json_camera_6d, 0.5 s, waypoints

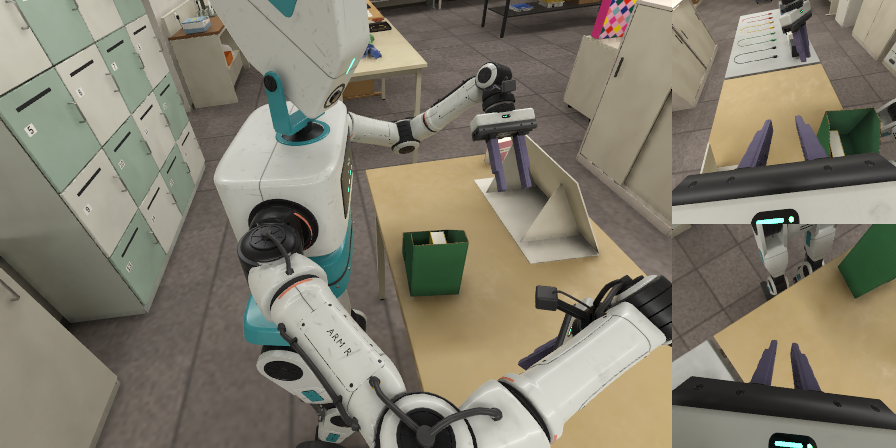R 317 251 592, -14 61 78, 60 -58 55, 26. L 400 -89 795, 12 98 -13, -99 12 3, 42. Base. Camera 776, -11 -75 -65
{"right": {"position": [0.317, 0.251, 0.592], "rotation": [-0.785, -0.549, 0.288, 0.605, -0.575, 0.551], "gripper": 0.026}, "left": {"position": [0.400, -0.089, 0.795], "rotation": [-0.043, -0.129, -0.991, -0.992, 0.122, 0.027], "gripper": 0.042}, "base": [0.000, 0.000, 0.000]}

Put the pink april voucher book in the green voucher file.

{"right": {"position": [0.317, 0.251, 0.592], "rotation": [-0.785, -0.548, 0.289, 0.605, -0.575, 0.552], "gripper": 0.026}, "left": {"position": [0.457, -0.214, 0.915], "rotation": [0.319, -0.244, -0.916, -0.798, 0.452, -0.398], "gripper": 0.065}, "base": [0.000, 0.000, 0.000]}
